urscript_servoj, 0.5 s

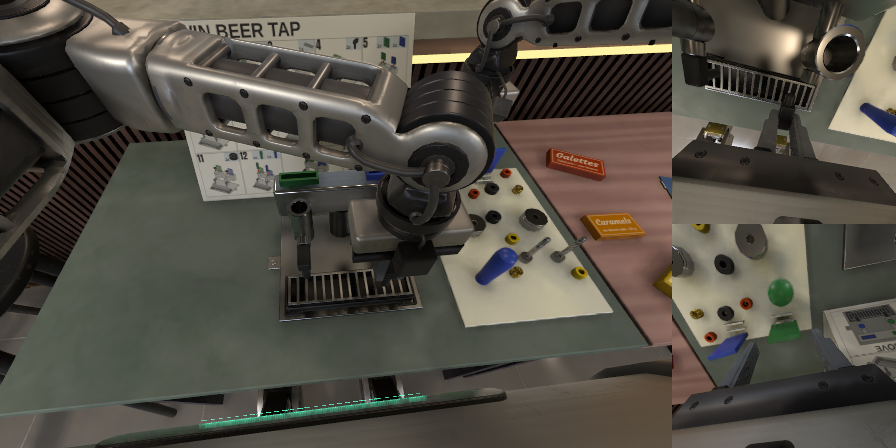R joints 108 45 -122 86 -75 72 33, 501 -274 89, 0 0 -100, -4 100 0, 74. L joints 92 -4 -92 108 -89 87 -69, 256 -93 106, 0 0 -100, -1 -100 0, 16. Torso joints 333. Base. Head -6 55. Camera 112 -8 429, 57 -6 -82, -10 -99 0
servoj([1.8916, 0.7776, -2.1374, 1.5067, -1.3099, 1.2560, 0.5829]) # right
rq_move(84) # right
servoj([1.5982, -0.0716, -1.6076, 1.8832, -1.5546, 1.5261, -1.1956]) # left
rq_move(217) # left
set_torso([0.333])
set_base([0.000, 0.000, 0.0000])
set_head([-0.1049, 0.9611])

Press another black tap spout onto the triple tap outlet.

servoj([1.5780, -0.1180, -1.6329, 1.7754, -1.5754, 1.5100, -1.2565]) # left
rq_move(236) # left
set_head([-0.1076, 0.9597])
